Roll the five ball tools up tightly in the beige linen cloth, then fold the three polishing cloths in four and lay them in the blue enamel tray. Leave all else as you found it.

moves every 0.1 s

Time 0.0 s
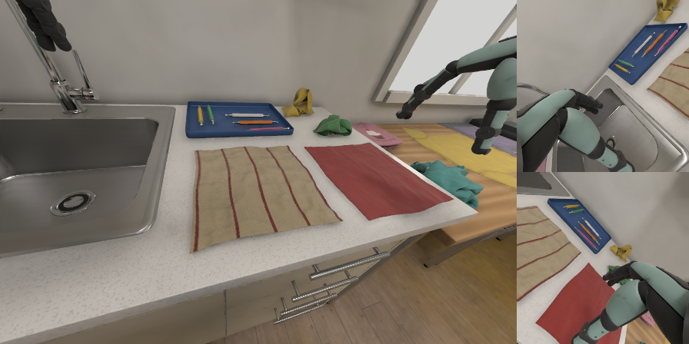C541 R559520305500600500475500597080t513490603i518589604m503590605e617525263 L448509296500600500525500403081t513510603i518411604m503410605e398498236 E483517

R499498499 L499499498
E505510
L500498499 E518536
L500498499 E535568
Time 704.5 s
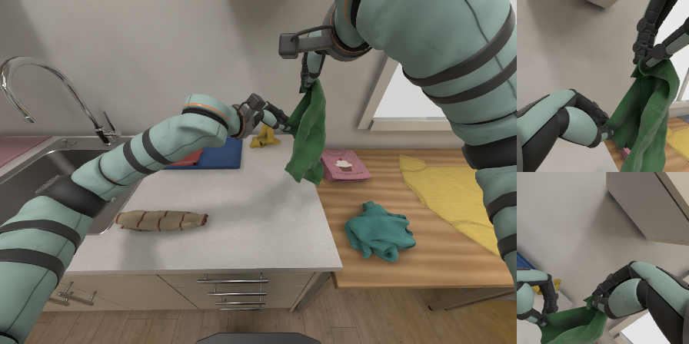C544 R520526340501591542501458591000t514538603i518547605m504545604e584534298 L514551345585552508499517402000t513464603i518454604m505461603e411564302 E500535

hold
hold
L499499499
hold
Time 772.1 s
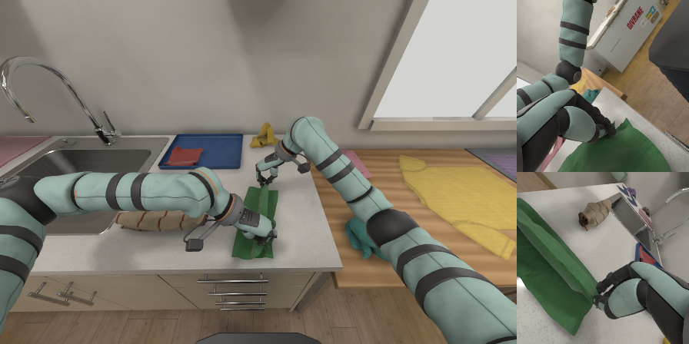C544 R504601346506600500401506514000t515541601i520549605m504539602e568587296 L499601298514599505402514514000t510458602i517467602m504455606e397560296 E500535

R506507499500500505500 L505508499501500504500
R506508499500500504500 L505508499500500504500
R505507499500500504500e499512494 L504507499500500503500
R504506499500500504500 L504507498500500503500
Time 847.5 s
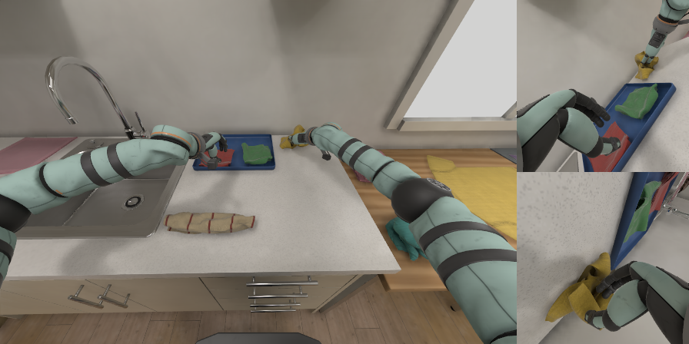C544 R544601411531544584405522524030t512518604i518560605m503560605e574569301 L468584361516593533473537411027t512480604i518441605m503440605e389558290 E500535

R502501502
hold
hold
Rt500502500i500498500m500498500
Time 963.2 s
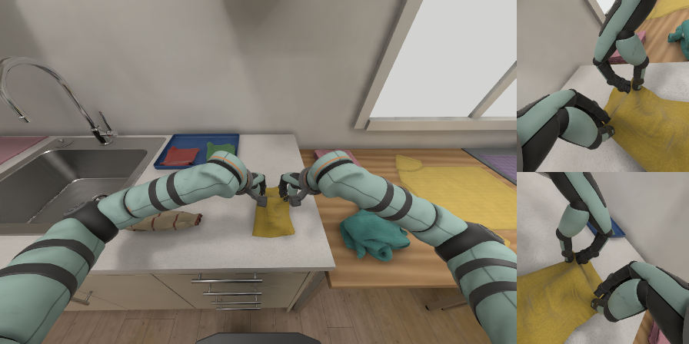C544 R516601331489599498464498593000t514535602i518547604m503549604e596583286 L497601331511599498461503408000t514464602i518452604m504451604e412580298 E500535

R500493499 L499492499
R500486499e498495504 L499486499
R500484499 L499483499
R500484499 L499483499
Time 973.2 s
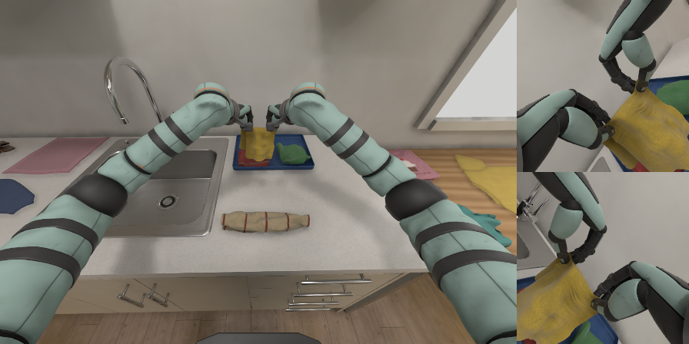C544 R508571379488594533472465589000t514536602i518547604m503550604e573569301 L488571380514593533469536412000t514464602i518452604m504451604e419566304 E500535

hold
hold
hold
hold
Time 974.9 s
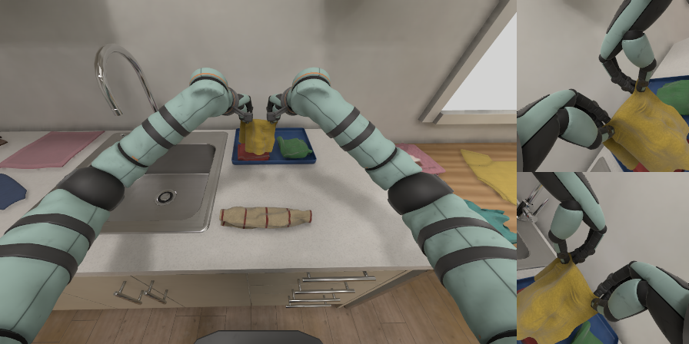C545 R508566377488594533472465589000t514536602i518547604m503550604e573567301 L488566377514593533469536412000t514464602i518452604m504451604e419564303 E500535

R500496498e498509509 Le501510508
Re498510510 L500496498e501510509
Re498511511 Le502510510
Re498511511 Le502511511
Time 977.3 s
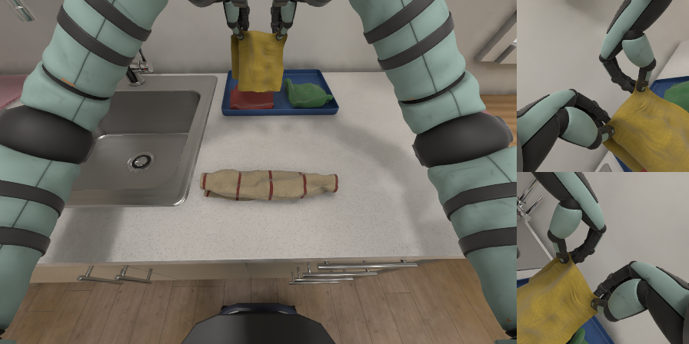C555 R508531364487592538472460587000t514536602i518547605m503550604e569546295 L488531364514591538469540414000t514463602i518452604m504451604e422543297 E500535

R500505528507499500500 L498504528507500500500
R501504528507500500500 L498503528507499500500
R501503527507500500500 L499503528507499500500
R500504527507500500500 L500504528507500500500
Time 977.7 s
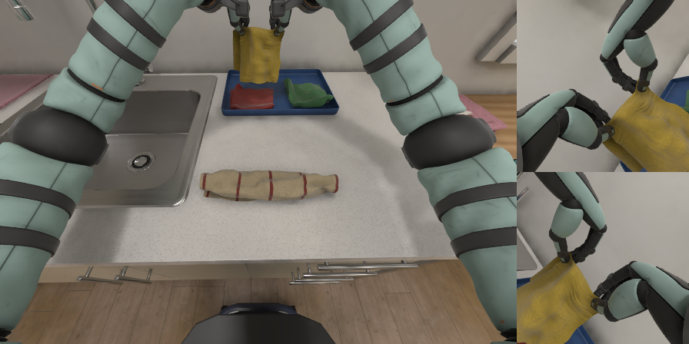C555 R508532376487588547471452583000t514536602i518547604m503549604e566547296 L488532377514587546470548418000t514463602i518452604m504451604e426545298 E500535

R500504528507500500500 L499504528507500500500
R501504529507500500500 L499504528507500500500
R501504528507501500500 L499504527507500500500
R501504523507501500500 L499504523506500500500
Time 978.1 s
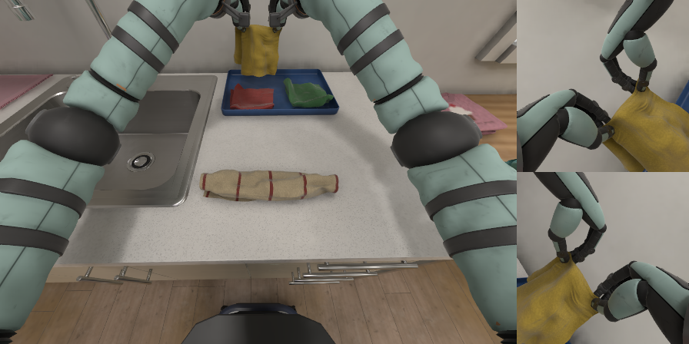C555 R508534389487583555472444578000t514536602i518547604m503549604e561546296 L488534389514583554470556423000t514463602i518452604m504451604e430545298 E500535

R500504519506500500500 L499504519506500500500
R501504517505500500500 L500504517506500500500
R501504516505500500500 L499504517505500500500
R501504516505500500500 L499505517505500500500
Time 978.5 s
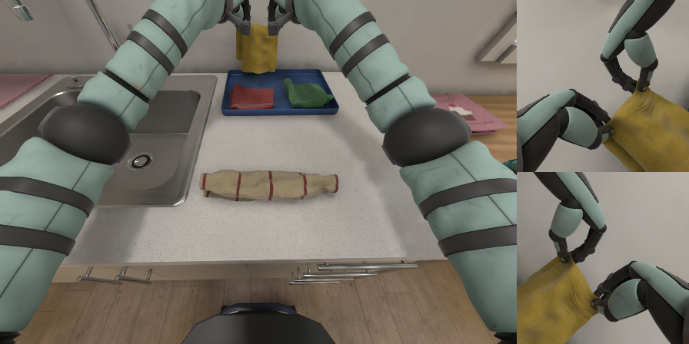C555 R508536397487579560472439574000t514536602i518547604m503549604e557545296 L488536397514579559470561426000t514463602i518452604m504451604e435544298 E500535

R501505516505500500500 L499505516505499500500
R500505514504500500500 L499504513504499500500
R500504511503500500500 L499504510503500500500
R500504508503500500500 L500504509503500500500
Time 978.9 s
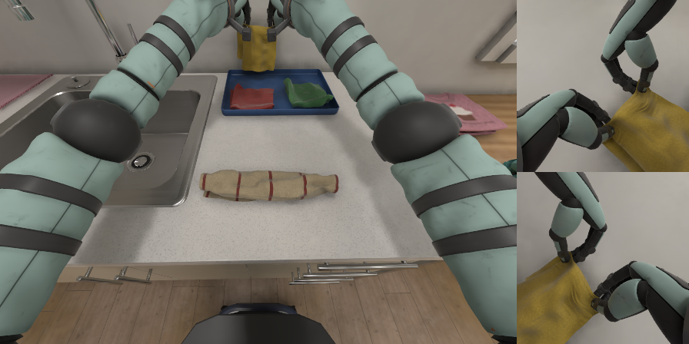C555 R508538405487576564471435570000t514536602i518547604m503549604e551543296 L488538405514576564470565430000t514463602i518452604m504451604e441542298 E500535

R501503507503500500500 L500504507503500500500
R501503503 L499502503
R501500498501501500500
hold
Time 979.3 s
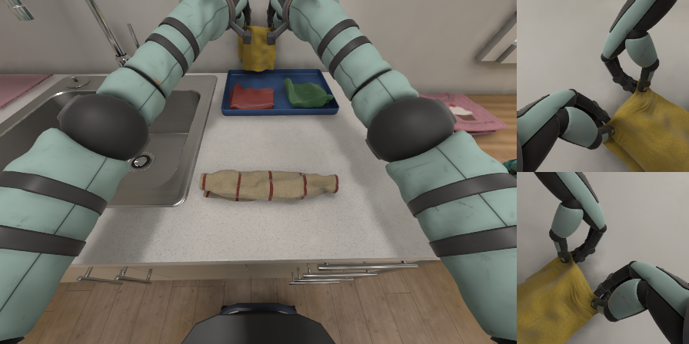C555 R508539407487574566472434569000t514536602i518547604m503549604e548541296 L488539408514574565470566431000t514463602i518452604m504451604e445540298 E500535

R501499496
hold
hold
hold
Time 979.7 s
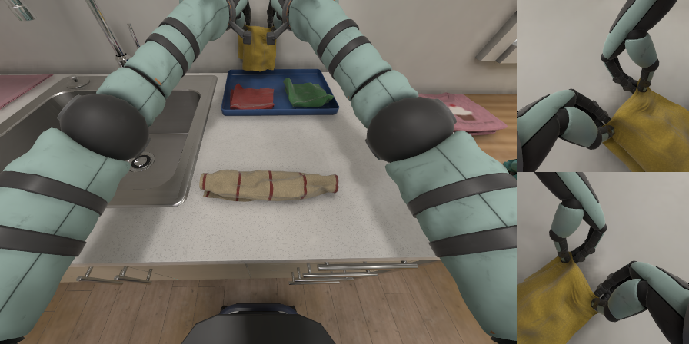C555 R508539407487574566472434569000t514536602i518547604m503549604e548541296 L488539408514574565470566431000t514463602i518452604m504451604e445540298 E500535

hold
hold
hold
hold
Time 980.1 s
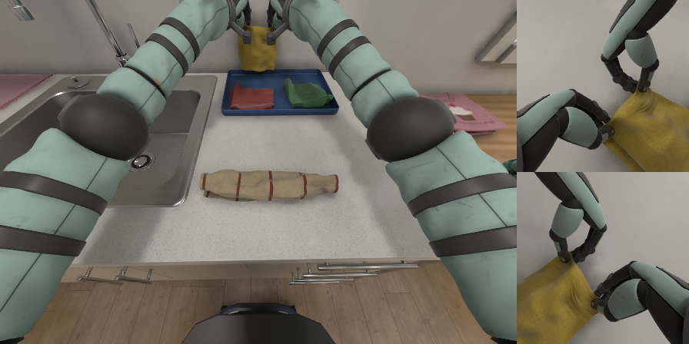C555 R508539407487574566472434569000t514536602i518547604m503549604e548541296 L488539408514574565470566431000t514463602i518452604m504451604e445540298 E500535

hold
hold
hold
hold
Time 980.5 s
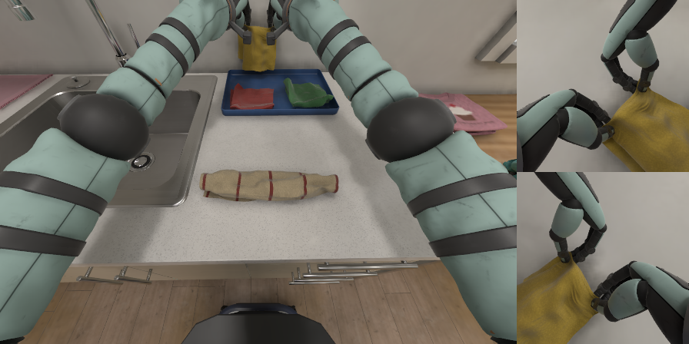C555 R508539407487574566472434569000t514536602i518547604m503549604e548541296 L488539408514574565470566431000t514463602i518452604m504451604e445540298 E500535

R501503497 L499503496
R501507497 L499507497
R501508498 L499509498
R501508498 L500508497
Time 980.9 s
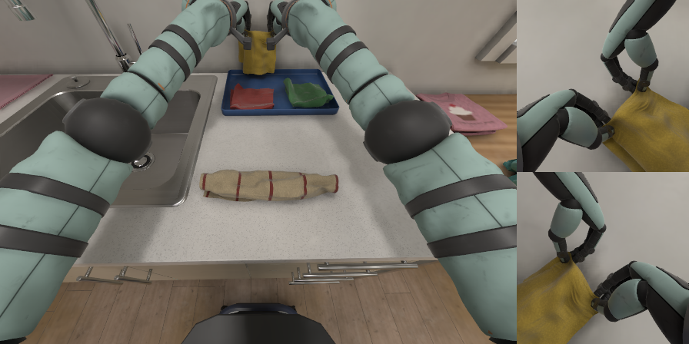C555 R508542408487574566472434569000t514536602i518547604m503549604e548542296 L488543408514574565470566431000t514463602i518452604m504451604e445541298 E500535

R501508496 L500508496
R501508495 L499508495
R501508495 L499507494
R500508494 L499508494
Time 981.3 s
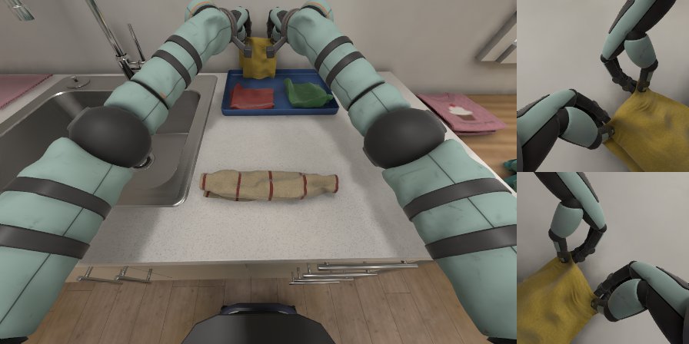C555 R508546408488574566472433569000t514536602i518547604m503549604e549545296 L488546408514574565470566431000t514463602i518452604m504451604e443545298 E500535

R500510490498500500500 L499510491498500500500
R501511486496500500500 L499511486496500500500
R501510485495500500500 L499510485496500500500
R501509486495500500500 L499508486496500500500
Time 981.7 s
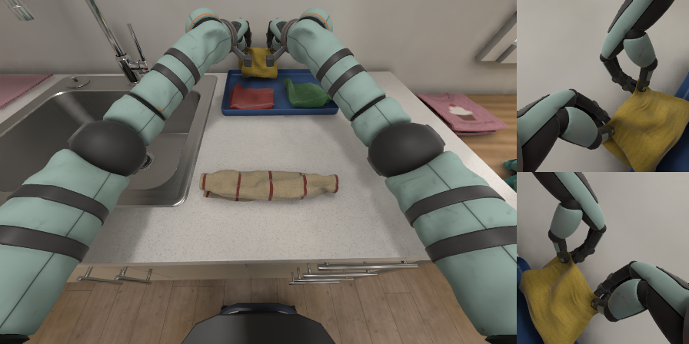C555 R508551404488577562472437572000t514536602i518547604m503549604e554552296 L488551404514577562470563429000t514463602i518452604m504451604e438551298 E500535

R501507487495500500500 L499506486495500500500
R501507486495500500500 L500507486495500500500
R501508485495500500500 L500508485495500500500
R501508484495500500500 L499509484494500500500
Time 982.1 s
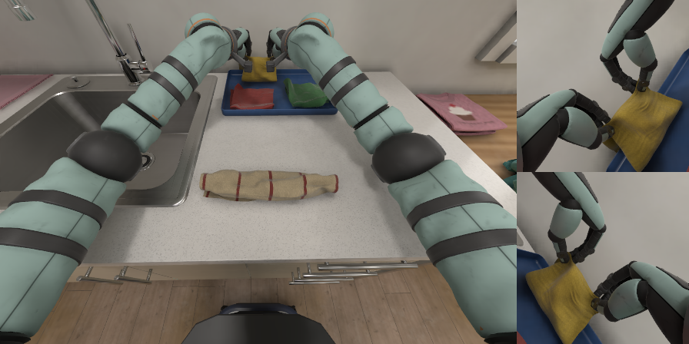C555 R508556397487582556472443577000t514536602i518547604m503549604e558556296 L488556398514582556470557424000t514463602i518452604m504451604e434555298 E500535

R500509484494500500500 L499508484494500500500e491505500
R500509484494499500500e508506500 L499509484494500500500
R501499499500500500500 L500499502501500500500
R501498499
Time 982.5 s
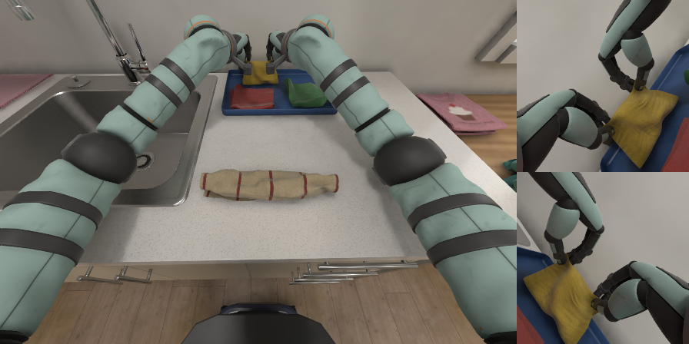C555 R508556396487583555472444578000t514536602i518547604m503549604e559558296 L488557396514583554470555422000t514464602i518452604m504451604e432556298 E500535

hold
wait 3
R500499498 L500499499
R500500498
R500501499e496493497 L500500498e507496496
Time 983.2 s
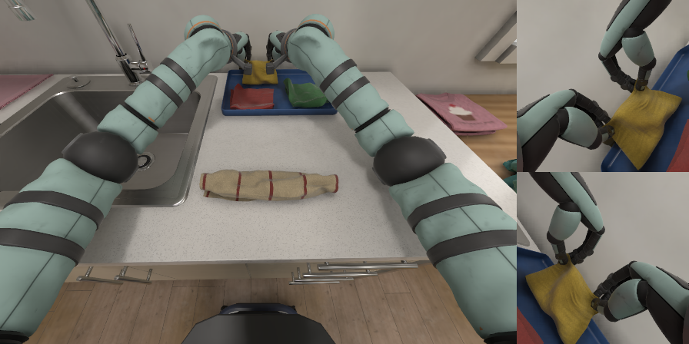C555 R508557396487583555472444578000t514536602i518547604m503549604e559558296 L488558396514583554470555422000t514464602i518452604m504451604e432556298 E500535

Re494488494 L500500498e509491494
R501497497e493484492 Le509485492
Re491484491 Le510484492
Re489481491 Le512481491
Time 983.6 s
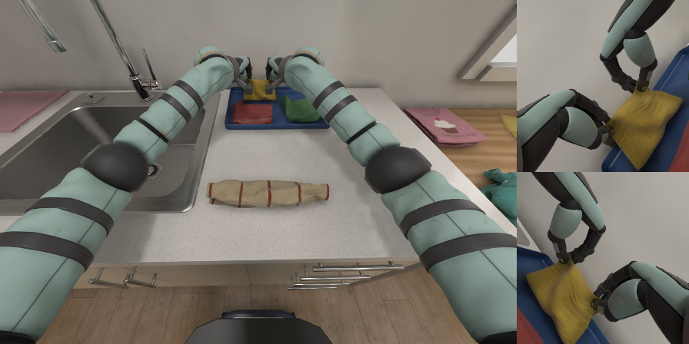C552 R508565401487583555472444578000t514536602i518547604m503549604e557561297 L488565401514583554470556422000t514464602i518452604m504451604e434559299 E500535

Re488478491 Le514480490
R500501498e486477491 Le515478490
Re485476491 Le516477491
R500499497e484477492 L500499497e517477492
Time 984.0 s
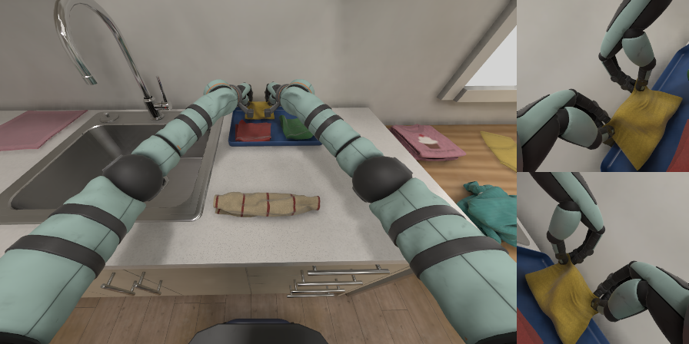C549 R508579409487583555472444578000t514536602i518547604m503549604e553564301 L488579409514583554470556422000t514464602i518452604m504451604e439563303 E500535

Re483478493 L500498497e518479493
R501498497e484480494 L500498497e518481493
Re485483495 Le516484495
R500497496e488488497 L499497496e512489496
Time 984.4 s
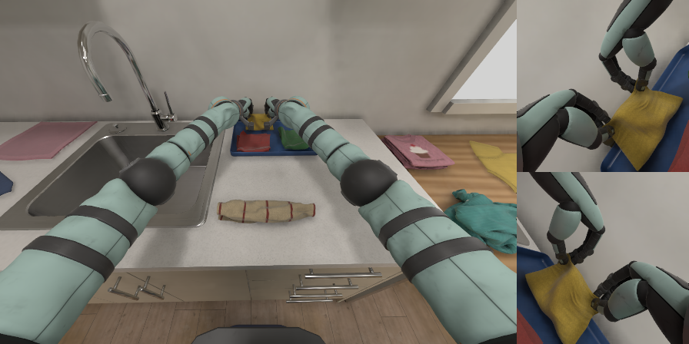C547 R508586413487583555472444578000t514536602i518547604m503549604e547563302 L488586413514583554470555422000t514464602i518452604m504451604e445562304 E500535

Re493494498 Le507495498
hold
hold
hold
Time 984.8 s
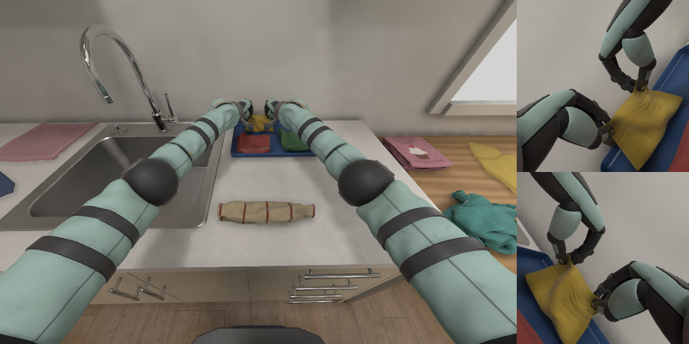C547 R508586413487583555472444578000t514536602i518547604m503549604e546562302 L488587413514583554470555422000t514464602i518452604m504451604e447562303 E500535

hold
R501499491498500500500 L500498491499500500500
R501501485497500500500 L499499486497500500500
R501502484496500500500 L499501484496500500500
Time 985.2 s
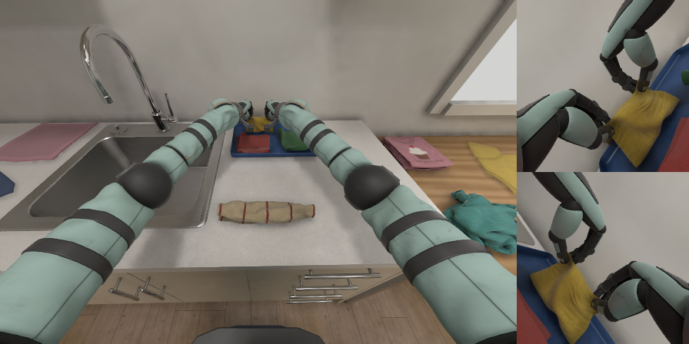C547 R508587410487585552472447580000t514536602i518547604m503549604e550566302 L488587410514585551470553421000t514464602i518452604m504451604e443564303 E500535

R501503485496499500500 L499501484496500500500
R501504485496499500500 L499503485496500500500
R501505485495500500500 L499505486496500500500
R501506486495500500500 L500506485496501500500
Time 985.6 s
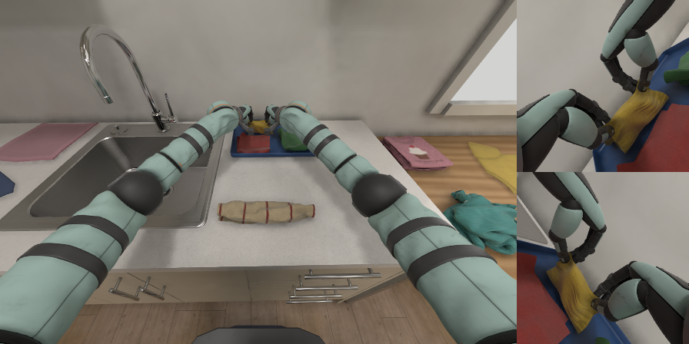C547 R508589405487587547472452583000t514536602i518547604m503549604e556571301 L488589405514587547470549418000t514464602i518452604m504451604e437569303 E500535

R501507486496500500500 L499506486495501500500
R501506486496500500500 L499506487495500500500
R501506487496500500500 L500505487496500500500
R501505487496500500500 L499506487497500500500
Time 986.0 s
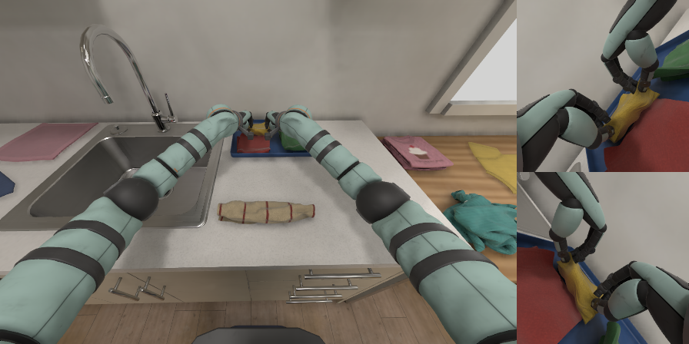C547 R508594399487590541472457586000t514536602i518547604m503549604e559575299 L488593399514590540470543415000t514464602i518452604m504451604e433573301 E500535

R501505488497500500500 L499505488497500500500
R501502493498500500500 L499502492
hold
hold
hold
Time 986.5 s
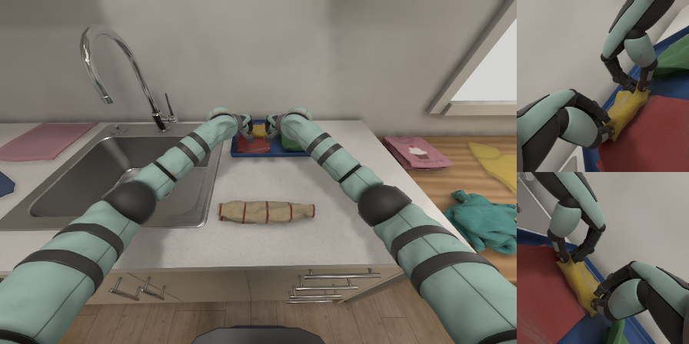C547 R508595397487591538472459587000t514536602i518547604m503549604e561577298 L488595397514591538470541414000t514464602i518452604m504451604e431575301 E500535

R501500496499500499500t502520490i499484493m501492497 L499499497499500500500t502481490i498516493m500507497
R501501493498500499500t503523487i499482491m501491496e502498501 L499500494498500500500t502478488i498518492m500508497
R501501493498500500500 L498500493498500500500
R502500494498500500500t504521489i502483492 L498500494498500500500t502479489i501518492e498497501
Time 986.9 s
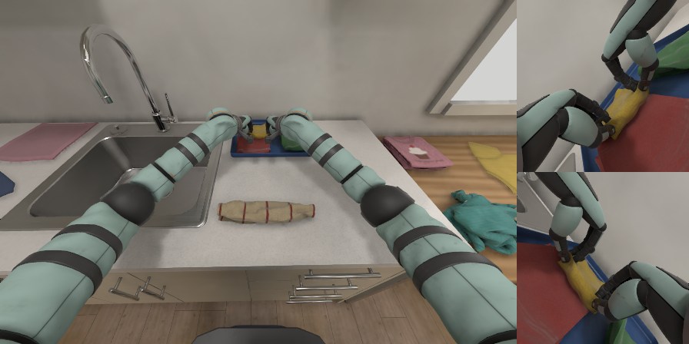C547 R508596395487592536472462588000t513536602i515547604m504548604e562577298 L488595395514592536470539413000t516463602i519452605m503453603e430576300 E500535

R501499495498500500500t503516493i502486495m500494498 L499500495498500500500t500483492i498514494m501505498
R501499496t502514494i501488495m500495498 L499499496498500500500t499486494i498513495m501503499
R501498496498500500500t500509497i500492497m500496499 L499498496498500500500t499491497i499510497m500501500
R500497496t499500500i499499499m500500499 L500498496t497501500i499503499m500498501
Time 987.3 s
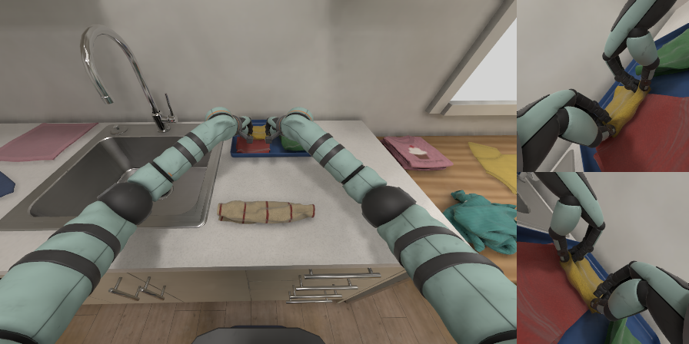C547 R509596394487593533472464589000t514535603i518547605m504549605e563577298 L487596394514593533470536412000t516464603i519451605m504453604e429575301 E500535

R500498496499500500500t499491501i500506500m500504500 L500498496498500500500t497510502i498496500m500494502
R500498496499500500500t498492501i500504500m500502500 L500498496t497509502i499498500m500496502
R500497496498500500500t499488502i500509501m500506501 L500497496499500500500t498512501i499492500m500492501
R500497496t499494501i500504501m500503501 L500497496499500500500t499504500i500498500m500498500
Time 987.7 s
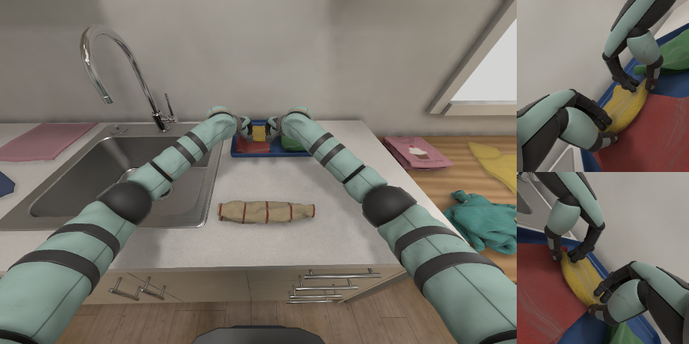C547 R509596392487594531472466590016t513525604i518554605m504553605e563577298 L487596393514594531470534411015t513475605i518447605m504447606e429575301 E500535

R500498496499500500500t500494500i500506500m500506500 L500498496498500500500t500507500i500494500m500494500
R500498496498500500500t500499500i500501500m500502500 L500498496t500502500i500498500m500498500
R500497496t500495500i500505500m500506500 L500497496499500500500t500506500i500494500m500494500
R500497496499500500500 L500498496498500500500
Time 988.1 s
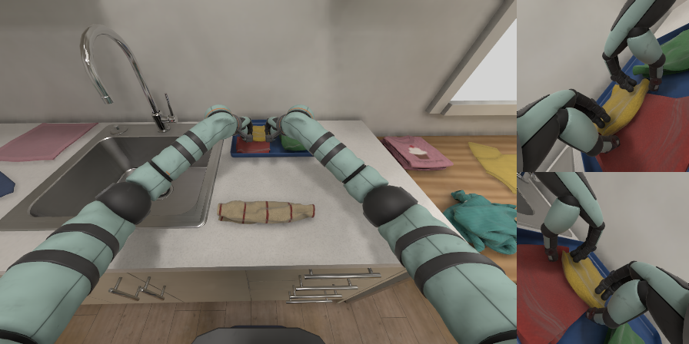C547 R509596391487595529472468590023t512522605i518557605m503557605e563577298 L487596392514595529470532410023t513478604i518443605m504443606e429575301 E500535

L500498497
hold
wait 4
R500498498
R500498497 L501498498
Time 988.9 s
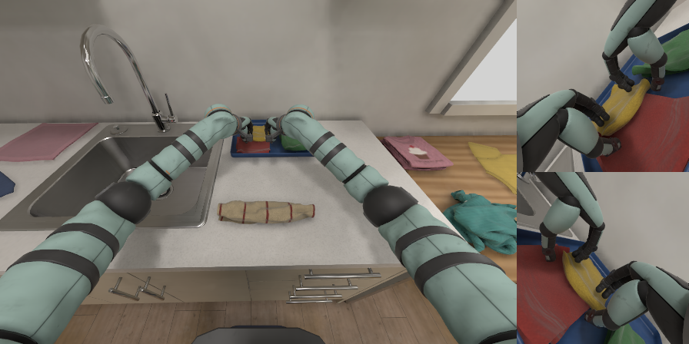C547 R509596391487595529472469591029t512518605i518560605m503561605e563577298 L487596391514595528470531410029t512482604i518440605m504440606e429575301 E500535

hold
hold
hold
R501493498 L499493498
R501488498 L499487497
